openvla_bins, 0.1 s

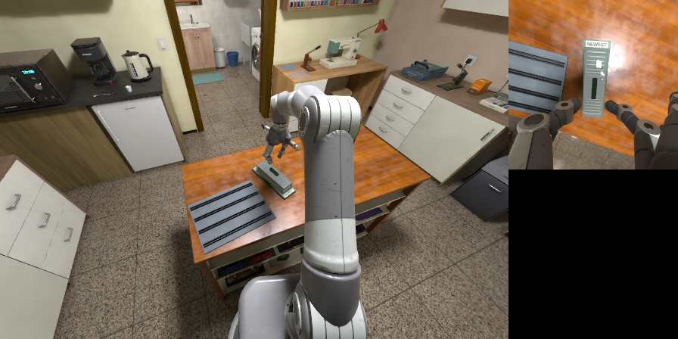R 105 -62 945, -2 70 71, 77 -45 46, 43, tips 0 -34 176, 30 125 157, 0 32 178, -30 125 157. Camera 832, 0 -68 -73

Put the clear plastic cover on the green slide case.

done
